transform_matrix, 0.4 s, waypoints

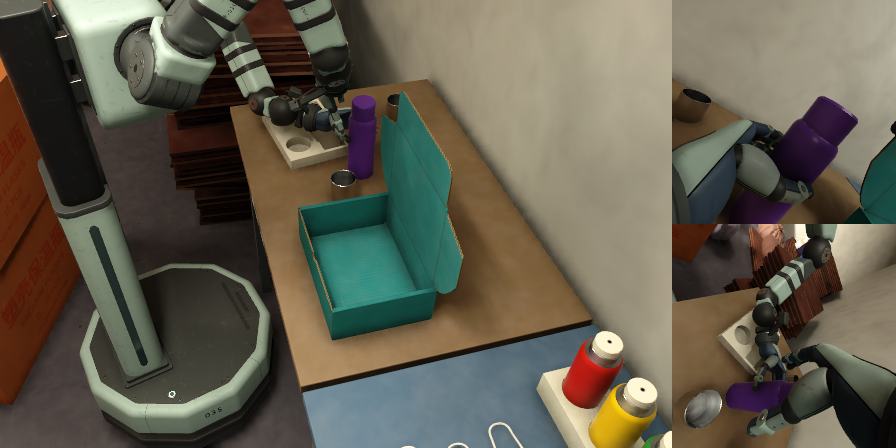R 399 -181 941, 24 -6 -97, 25 97 1, 79, tips 12 -7 104, 20 85 106, 6 85 105, -8 34 55. L 482 -153 847, 5 -100 -4, -100 -5 -2, 57, tips 13 -5 105, 18 -74 106, 3 -74 105, -11 -73 102. Base. Camera -126 -1094 1673, 36 61 -71, 87 -50 1
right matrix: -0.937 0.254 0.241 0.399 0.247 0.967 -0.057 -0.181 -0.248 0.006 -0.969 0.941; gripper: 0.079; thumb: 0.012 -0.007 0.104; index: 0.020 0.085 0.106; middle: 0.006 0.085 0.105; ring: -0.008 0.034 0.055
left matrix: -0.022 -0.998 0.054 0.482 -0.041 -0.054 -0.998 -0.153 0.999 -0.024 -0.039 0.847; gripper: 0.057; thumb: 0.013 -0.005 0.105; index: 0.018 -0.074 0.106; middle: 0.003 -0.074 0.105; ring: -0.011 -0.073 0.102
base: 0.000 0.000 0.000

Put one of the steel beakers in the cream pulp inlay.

right matrix: -0.919 0.254 0.301 0.398 0.240 0.967 -0.084 -0.215 -0.312 -0.005 -0.950 0.853; thumb: 0.013 -0.006 0.104
left matrix: -0.021 -0.998 0.055 0.482 -0.040 -0.054 -0.998 -0.153 0.999 -0.023 -0.039 0.877; gripper: 0.040; thumb: 0.015 -0.046 0.094; index: 0.017 -0.051 0.103; middle: 0.003 -0.060 0.103; ring: -0.011 -0.066 0.102
